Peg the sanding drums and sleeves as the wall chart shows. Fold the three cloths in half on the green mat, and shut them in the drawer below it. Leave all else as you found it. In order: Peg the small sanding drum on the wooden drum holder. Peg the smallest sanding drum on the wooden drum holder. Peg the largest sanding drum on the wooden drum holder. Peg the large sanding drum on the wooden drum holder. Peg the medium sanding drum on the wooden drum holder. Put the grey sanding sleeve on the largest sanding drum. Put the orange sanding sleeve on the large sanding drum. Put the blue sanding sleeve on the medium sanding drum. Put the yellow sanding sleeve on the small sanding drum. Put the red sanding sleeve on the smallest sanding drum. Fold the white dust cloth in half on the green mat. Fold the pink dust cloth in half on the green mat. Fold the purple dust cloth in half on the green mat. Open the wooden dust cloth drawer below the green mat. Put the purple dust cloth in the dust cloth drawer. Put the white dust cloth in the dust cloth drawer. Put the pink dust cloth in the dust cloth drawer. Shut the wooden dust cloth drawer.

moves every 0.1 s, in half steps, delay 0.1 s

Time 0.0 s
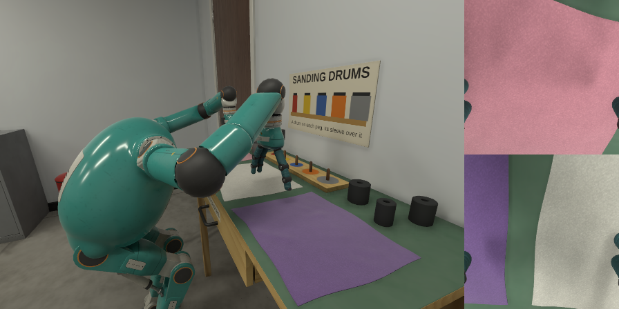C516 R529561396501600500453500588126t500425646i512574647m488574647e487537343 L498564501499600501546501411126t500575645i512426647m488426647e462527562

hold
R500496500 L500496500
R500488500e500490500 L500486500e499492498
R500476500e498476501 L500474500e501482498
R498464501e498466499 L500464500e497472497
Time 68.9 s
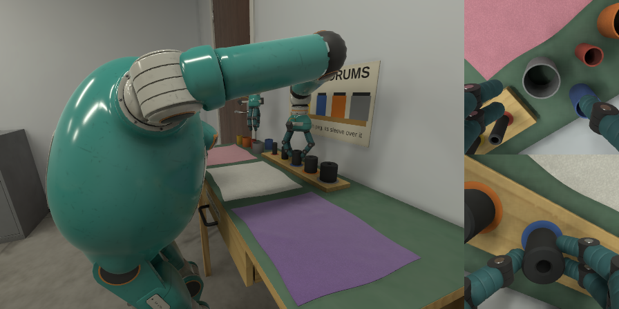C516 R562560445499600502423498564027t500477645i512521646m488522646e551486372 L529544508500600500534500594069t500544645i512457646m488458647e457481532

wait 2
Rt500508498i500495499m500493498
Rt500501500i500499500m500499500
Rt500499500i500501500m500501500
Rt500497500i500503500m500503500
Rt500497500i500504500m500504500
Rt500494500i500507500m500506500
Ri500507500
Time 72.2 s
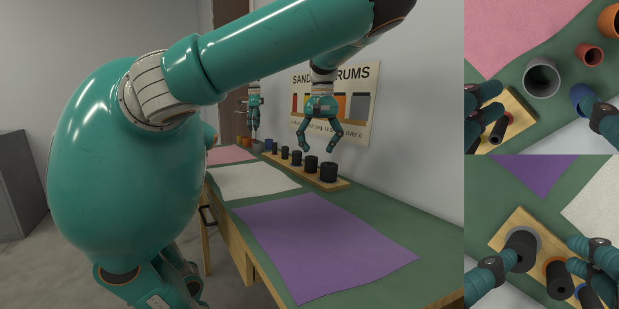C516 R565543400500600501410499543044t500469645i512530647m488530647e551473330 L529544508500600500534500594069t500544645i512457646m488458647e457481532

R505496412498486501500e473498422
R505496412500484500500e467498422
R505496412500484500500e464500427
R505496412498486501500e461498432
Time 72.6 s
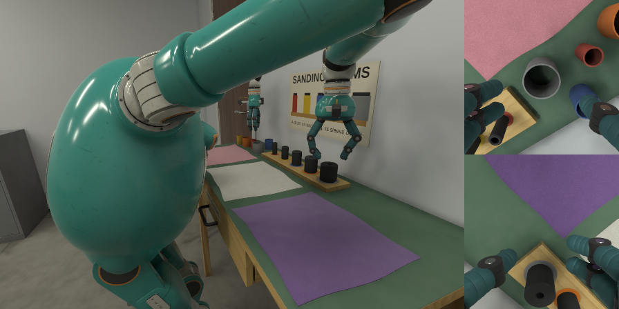C516 R566542381500600501405500532044t500469645i512530647m488530647e545473312 L529544508501600500534500594069t500544645i512457646m488458647e457481532

R505500412499486502500
R506496414500486500500
R505496412500486500500
R506496414498486501500
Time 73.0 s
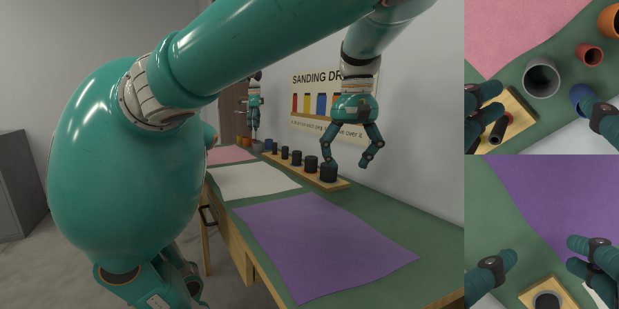C516 R567541362500600501402500522044t500469645i512530647m488530647e536474297 L529544508500600500534500594069t500544645i512457646m488458647e457481532

R504496420498486501500
R503498433498488501500
R504498445500490500500
R504498460500494500500
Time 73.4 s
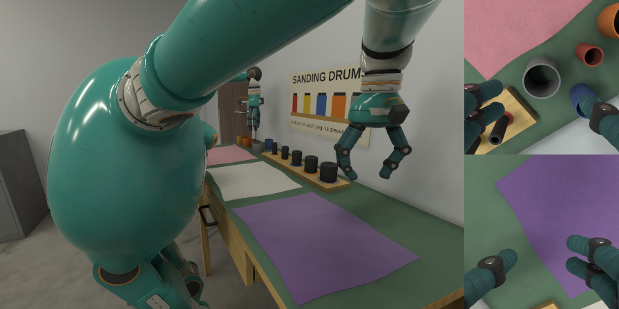C516 R568541345500600500401500512044t500469645i512530647m488530647e526475286 L529544508500600500534500594069t500544645i512457646m488458647e457481532

R502498470500496500500
R502500483
R500500494
hold
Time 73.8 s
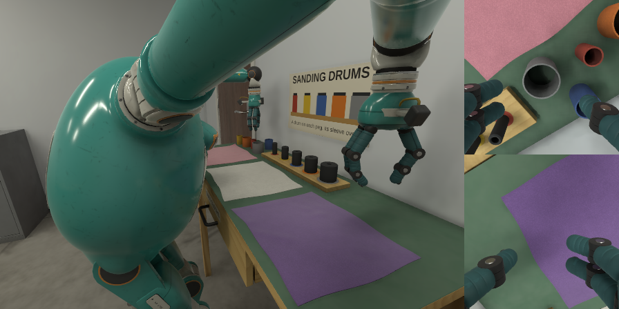C516 R568540340500600500400500509044t500469645i512530647m488530647e521476282 L529544508500600500534500594069t500544645i512457646m488458647e457481532

hold
L502506499
L504512499
L504522499
L506530498
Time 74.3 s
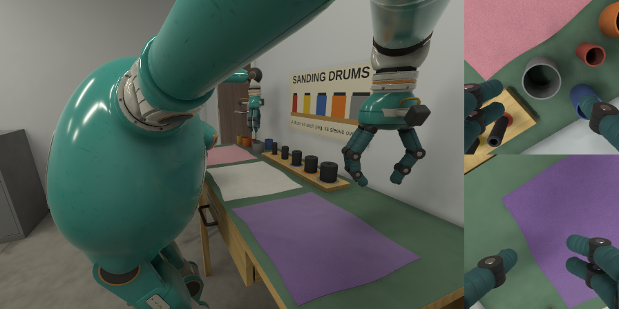C516 R568540340500600500400500509044t500469645i512530647m488530647e521476282 L529546508500600500534500594069t500544645i512457646m488458647e458482532

L506542500
L508550500
L506554500
L504554499
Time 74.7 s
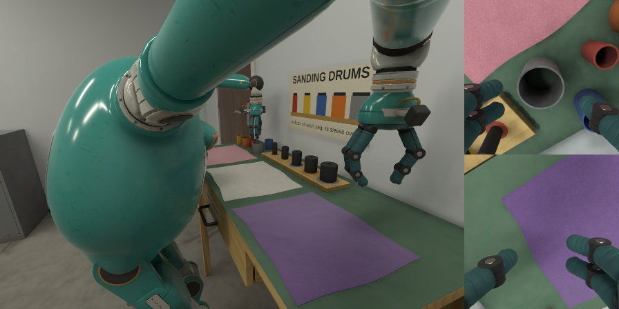C516 R568540340500600500400500509044t500469645i512530647m488530647e521476282 L531556508500600500534500594069t500544645i512457646m488458647e460485532

L502546499
L500534500
L500524500
L500516500
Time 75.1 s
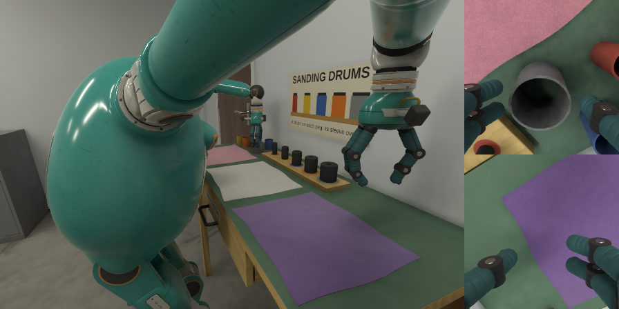C516 R568540340500600500400500509044t500469645i512530647m488530647e521476282 L531565508500600500534500594069t500544645i512457646m488458647e461489532

L500508500
hold
hold
L500502500t500496500i500505500m500504500
Lt500488500i500512500m500512500
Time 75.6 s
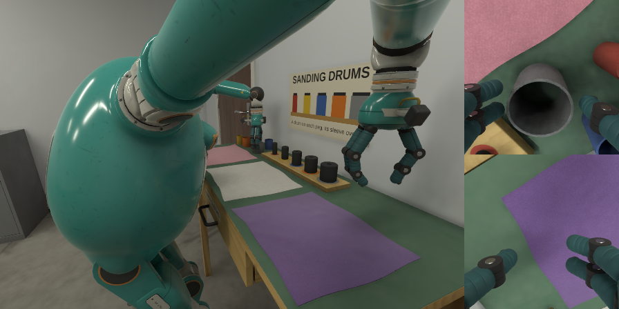C516 R568540340500600500400500509044t500469645i512530647m488530647e521476282 L531566507500600500534500594069t500544645i512457646m488458647e462490532

L499502498t500488500i500512500m500512500
L501502498t500489500i500511500m500511500
Lt500497500i500502500m500502500
Lt500493498i500503499m500504499
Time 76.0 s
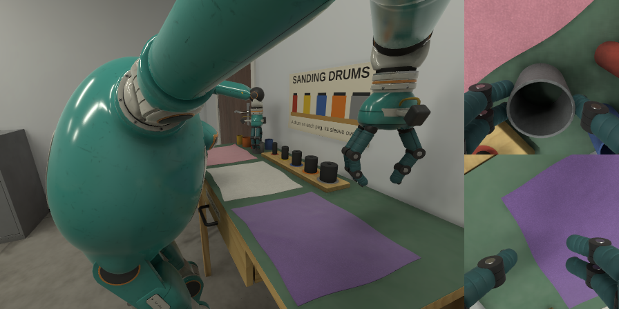C516 R568540340500600500400500509044t500469645i512530647m488530647e521476282 L531566507500600500534500594051t500535646i512467647m488467647e462490532

Lt500489497i500506498m500507498
Li500507499
Lt500489498i500509499m500510498
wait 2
L500490500
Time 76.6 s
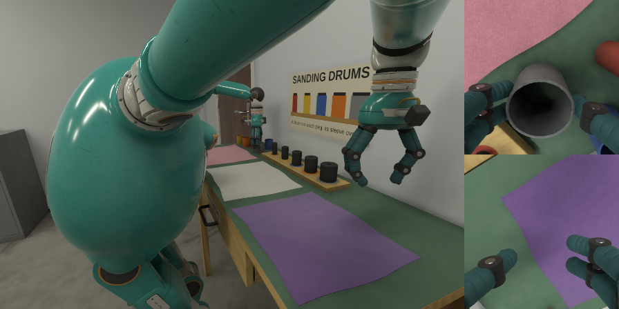C516 R568540340500600500400500509044t500469645i512530647m488530647e521476282 L531567507500600500534500594049t500533645i512467646m488467646e462490532

L498478501
L500466500
L500456500
L500440500
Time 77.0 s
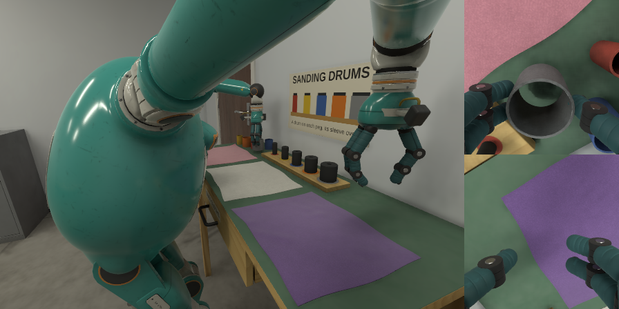C516 R568540340500600500400500509044t500469645i512530647m488530647e521476282 L531561507500600500534500594049t500533645i512467646m488467646e461489532

L499428498e495468495
L505420488
L512422474
L521450449
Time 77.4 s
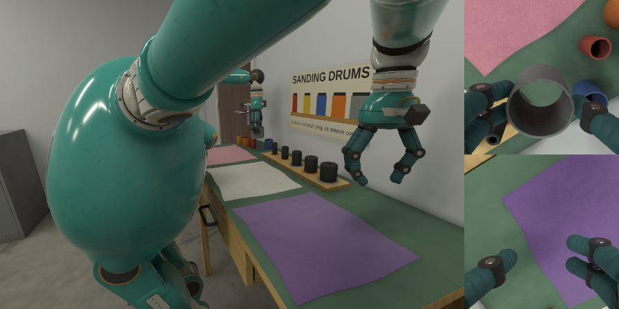C516 R568540340500600500400500509044t500469645i512530647m488530647e521475282 L532545506501600500534500594049t500533645i512467646m488467646e460483532

L532476427
L537494415
L539498413
L539500413498500501500e565496464
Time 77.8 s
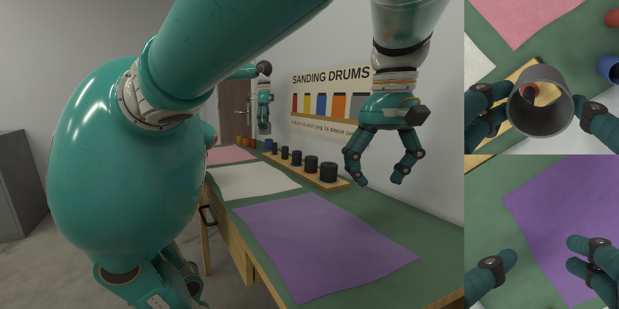C516 R568540340500600500400500509044t500469645i512530647m488530647e521476283 L539540490500600500534500594049t500533645i512467646m488467646e471481527

L537500415e562494461
L537500415
L537498415
L537500414
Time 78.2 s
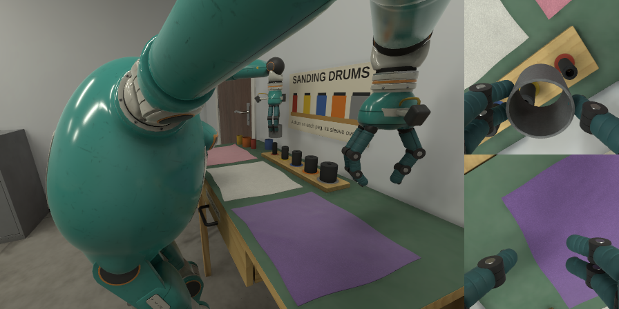C516 R568540340500600500400500509044t500469645i512530647m488530647e521476282 L547540471500600500534500594049t500533645i512467646m488467646e485480518

L537500415
L539500415
L537500415
L537500414498500499500
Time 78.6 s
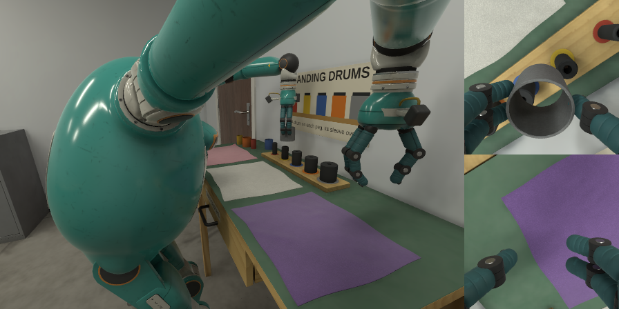C516 R568540340500600500400500509044t500469645i512530647m488530647e521476282 L555540452500600500534500594049t500533645i512467646m488467646e498481505

L537500414
L537500415
L537500415
L537500415
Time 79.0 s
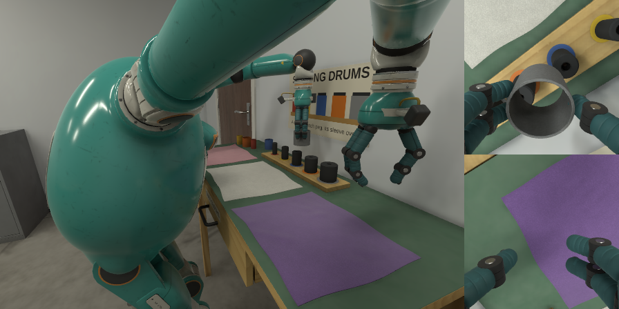C516 R568540340500600500400500509044t500469645i512530647m488530647e521476282 L563540434500600499534501594049t500533645i512467646m488467646e508482489

L537500415
L535502420
L530506428
L525514446
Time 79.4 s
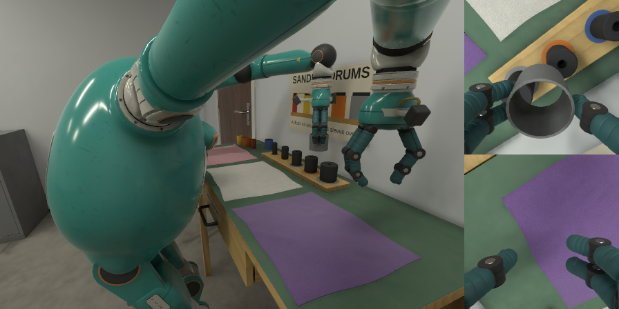C516 R568540340500600500400500509044t500469645i512530647m488530647e521476282 L571541416500600499534501594049t500533645i512467646m488467646e515483470

L518520460
R500500500 L514520474
L508516483
L504510491
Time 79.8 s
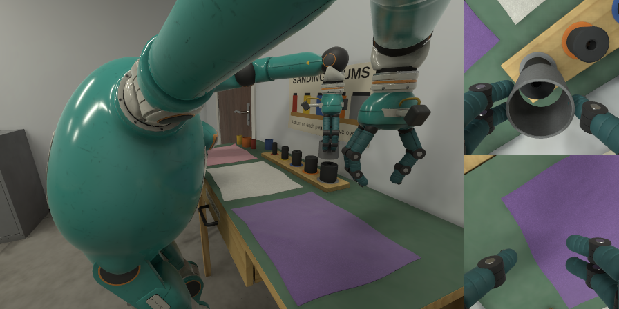C516 R568540340500600500400500509044t500469645i512530647m488530647e521476282 L574545408501600499534500594049t500533645i512467646m488467646e517486457

hold
hold
hold
L500502500
L500504500
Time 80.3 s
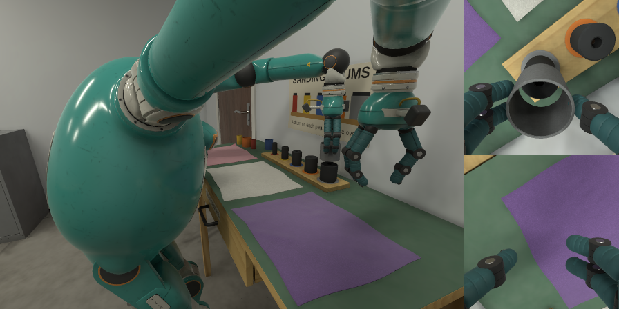C516 R568540340500600500400500509044t500469645i512530647m488530647e521476282 L575545407501600499534500594049t500533645i512467646m488467646e517487456

L499508498501500502500
L499510498
L499514498501500502500
L500516500501500502500
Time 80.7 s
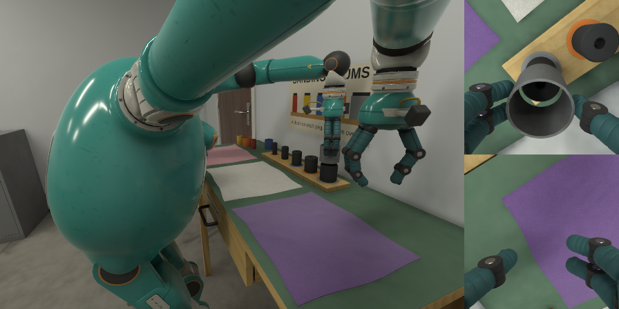C516 R568540340500600500400500509044t500469645i512530647m488530647e521476282 L575547407500600499534501594049t500533645i512467646m488467646e517488455

L500518500
L502520499
L502522499
L500522500
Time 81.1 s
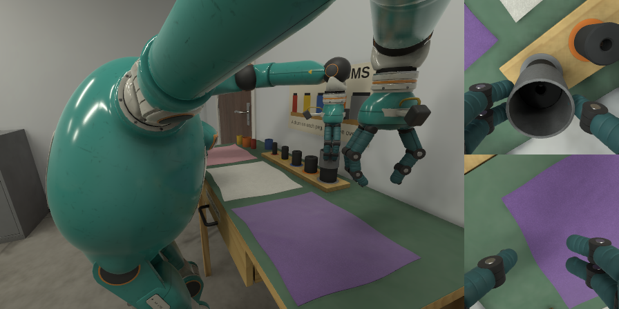C516 R568540340500600500400500509044t500469645i512530647m488530647e521476282 L575551407499600500534501594049t500533645i512467646m488467646e517490455

L500520500
L500520500
L500522500
L500522500
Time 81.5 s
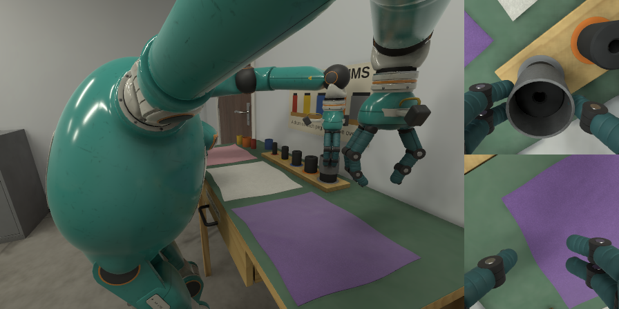C516 R568540340500600500400500509044t500469645i512530647m488530647e521476282 L575556407499600500535501594049t500533645i512467646m488467646e517492455

L500520500
L501516502
L501514502
L500512500
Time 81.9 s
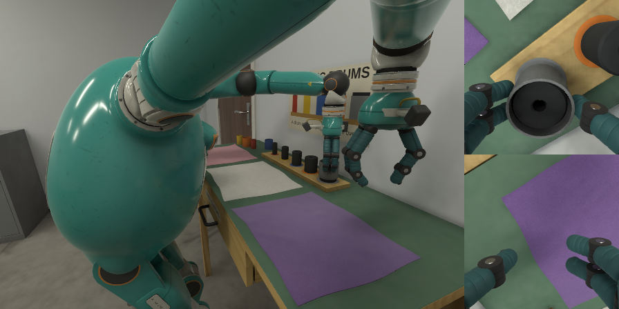C516 R568540340500600500400500509044t500469645i512530647m488530647e521476282 L575560407499600499535501594049t500533645i512467646m488467646e517495455

L501510502
L501506502
hold
hold
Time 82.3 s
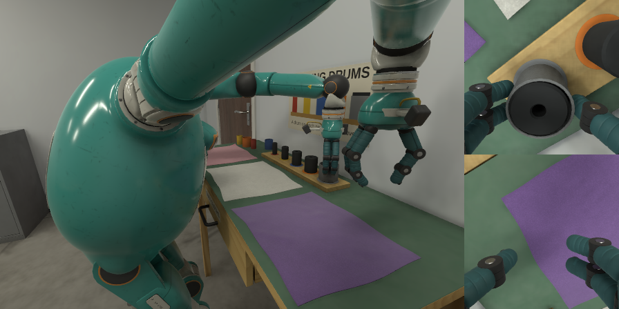C516 R568540340500600500400500509044t500469645i512530647m488530647e521476282 L575562407499600499535501594049t500533645i512467646m488467646e518496455

Lt500492499i500507499m500507500
Lt500497500i500502500m500502500
Lt500501500i500499500m500499500
Lt500502500i500498500m500498500
Lt500503500i500497500m500497500
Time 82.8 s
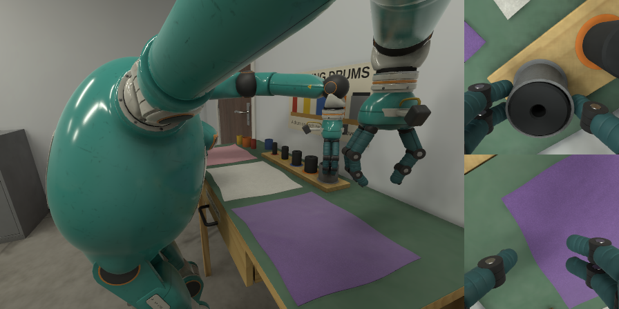C516 R568540340500600500400500509044t500469645i512530647m488530647e521476282 L575562407499600499535501594052t500535646i512466647m488465647e518496455

Lt500504500i500496500m500496500
Lt500506500i500495500m500495500
hold
Li500497500
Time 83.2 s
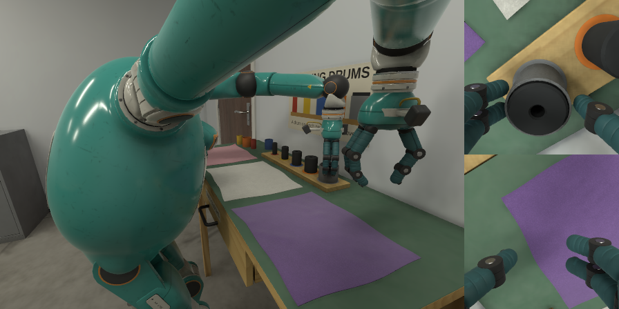C516 R568540340500600500400500509044t500469645i512530647m488530647e521476282 L575562407499600500535501594061t500539645i512462647m488461647e518496455

hold
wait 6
L500490500
L500478500
L498462501
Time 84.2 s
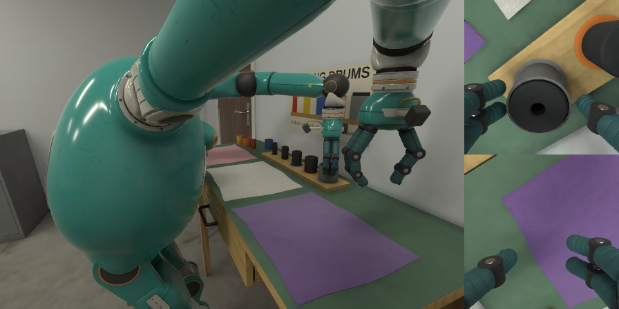C516 R568540340500600500400500509044t500469645i512530647m488530647e521476282 L575560407499600499535501594065t500541645i512460647m488460647e518496455

L496456507
L487460528
L477470554
L469484577
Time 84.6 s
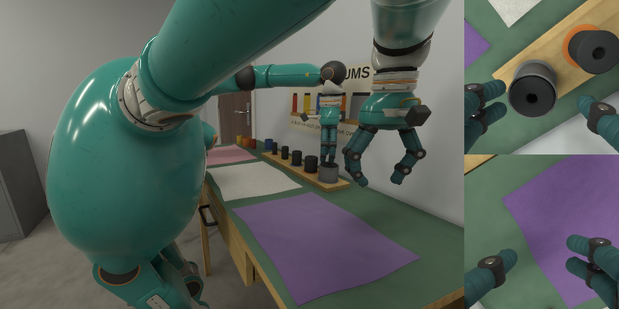C516 R568540339500600500400500509044t500469645i512530647m488530647e521476282 L573552411500600500535500594065t500541645i512460647m488460647e517490459

L464498588
L463502593
L463502593
L463502593
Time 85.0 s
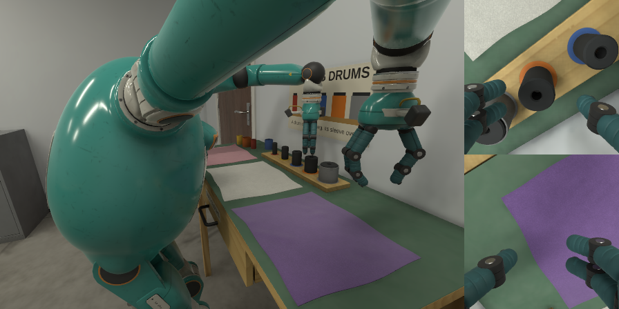C516 R568540340500600500400500509044t500469645i512530647m488530647e521476282 L565551430500600499534501594065t500541645i512460647m488460647e513488481

L460502591
L460502591502500499500
L463502593e447488574
L463502593
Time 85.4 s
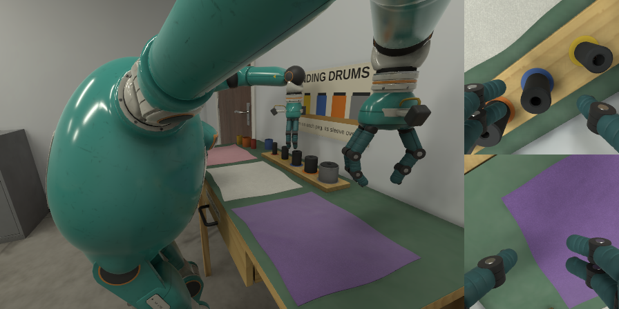C516 R568540340500600500400500509044t500469645i512530647m488530647e521476282 L557551450500600500535500594065t500541645i512460647m488460647e503487500

L462500591
L463502593
L463502593
L462502591
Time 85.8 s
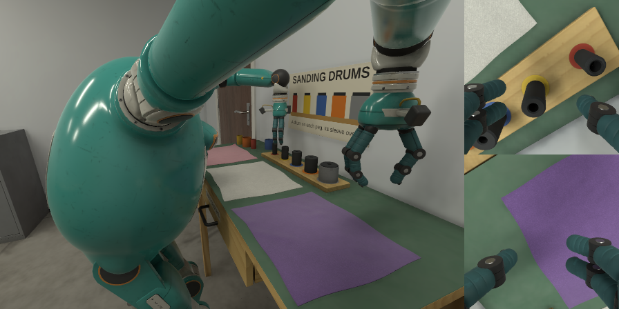C516 R568540340500600500400500509044t500469645i512530647m488530647e521476282 L549552471500600500534500594065t500541645i512460647m488460647e491485515

L462502591
L463500593
L461502593
L460502591
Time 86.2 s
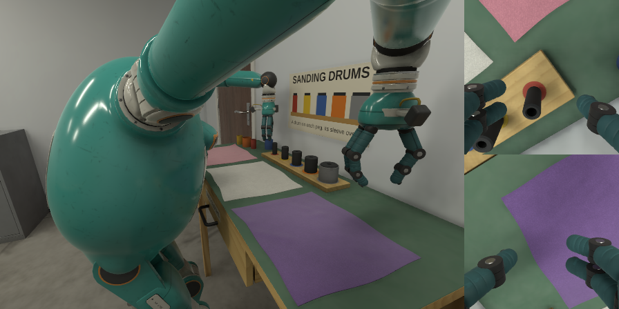C516 R568540340500600500400500509044t500469645i512530647m488530647e521476282 L540552491500600499534501594065t500541645i512460647m488460647e476485525

L462502591e436490525
L463500593502500499500
L463500593
L460504591
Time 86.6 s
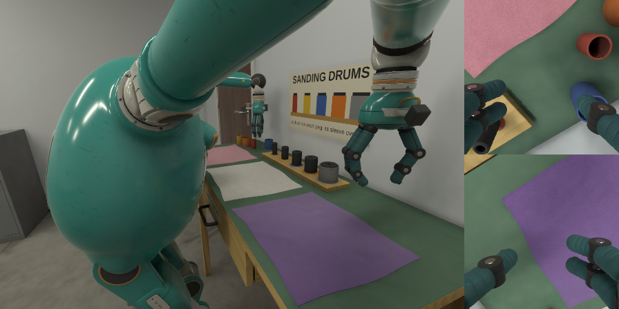C516 R568540340500600500400500509044t500469645i512530647m488530647e521476282 L532552511500600500535500594065t500541645i512460647m488460647e462484531

L462502591
L462502591
L462504591
L468522575
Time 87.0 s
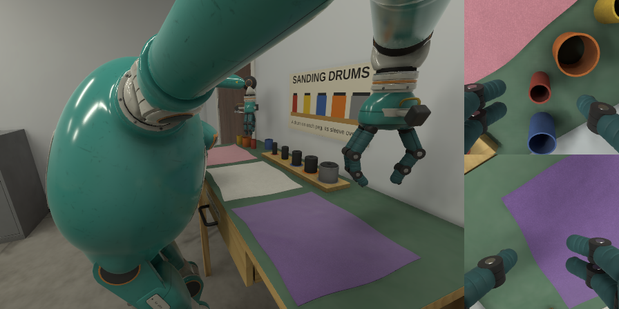C516 R568540340500600500400500509044t500469645i512530647m488530647e521476282 L524553531500600499534500594065t500541645i512460647m488460647e450484534

L478542556
L489550530
L498548509
L500540500
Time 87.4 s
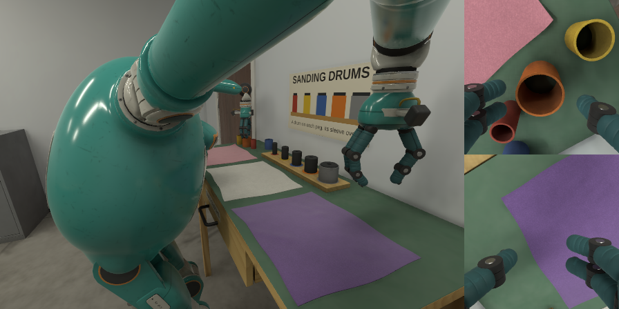C516 R568540340500600500400500509044t500469645i512530647m488530647e521476282 L520561541500600499534501594065t500541645i512460647m488460647e446486535

L500528500
L500514500
hold
hold
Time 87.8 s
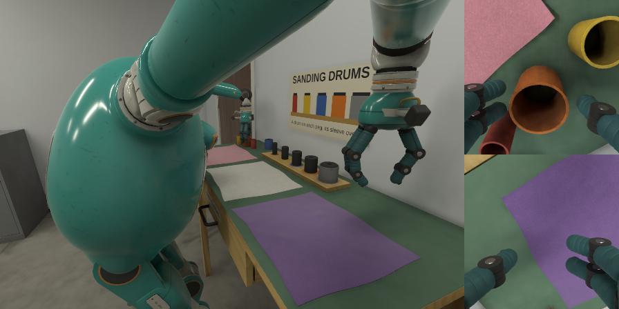C516 R568540340500600500400500509044t500469645i512530647m488530647e521476282 L520567541500600500534500594065t500541645i512460647m488460647e447489536

hold
Lt500492500i500508500m500508500
Lt500488500i500512500m500512500
Lt500488500i500512500m500512500
L499500498
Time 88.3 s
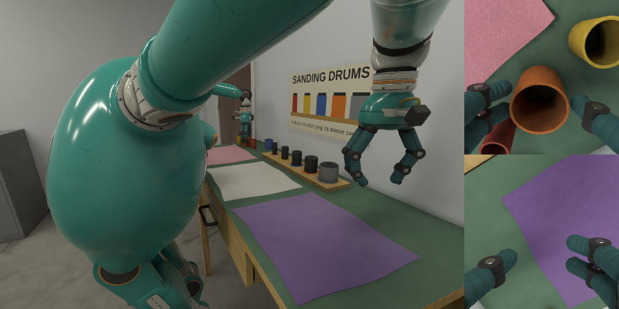C516 R568540340500600500400500509044t500469645i512530647m488530647e521476282 L520567541500600500534500594049t500533646i512467647m488467647e447489536

Lt500496499i500503499m500503499
L500500500t500493498i500505499m500505499
Lt500489497i500507498m500507498
Li500508498
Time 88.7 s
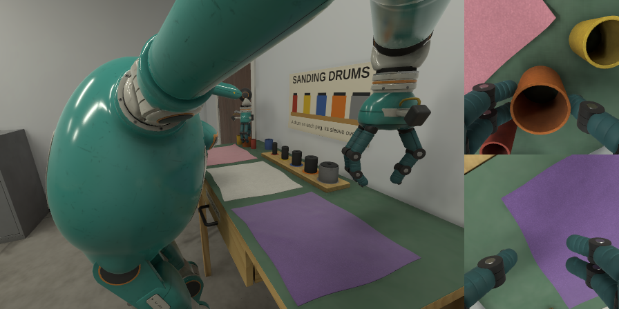C516 R568540340500600500400500509044t500469645i512530647m488530647e521476282 L520567541500600500534500594043t500530645i512470647m488470647e447488536

Lt500489497i500509498m500509498
hold
L499500498
hold
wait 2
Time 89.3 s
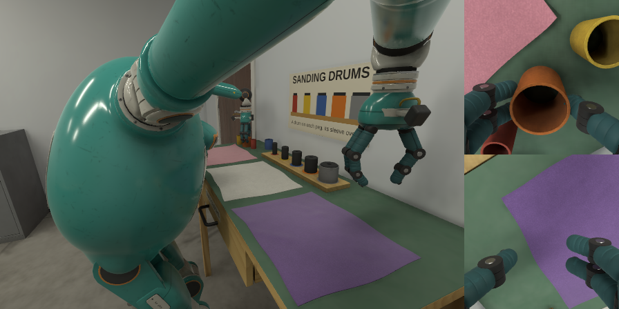C516 R568540340500600500400500509044t500469645i512530647m488530647e521476282 L520567540500600500534500594042t500530645i512471646m488471646e447488536

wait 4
L498490501
L498478501
L500464500
L500454500e495480497
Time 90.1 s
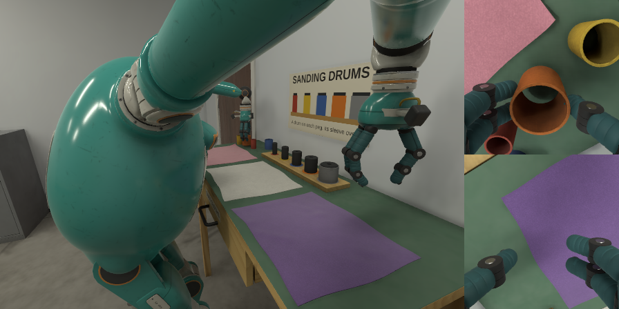C516 R568540340500600500400500509044t500469645i512530647m488530647e521476282 L519563541500600500534500594042t500530645i512471646m488471646e446488536

L499438498e493474496
L501426496
L506422484
L514430467500502500500
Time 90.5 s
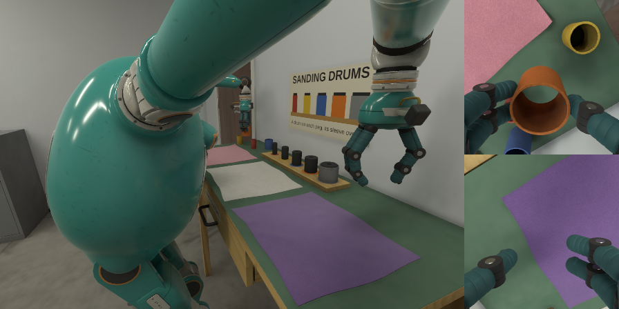C516 R568540340500600500400500509044t500469645i512530647m488530647e521475282 L520549540500600500534500594042t500530645i512471646m488471646e445483535

L526454441500504500500
L535482420500506500500
L539496413500506500500
L539498413498506501500
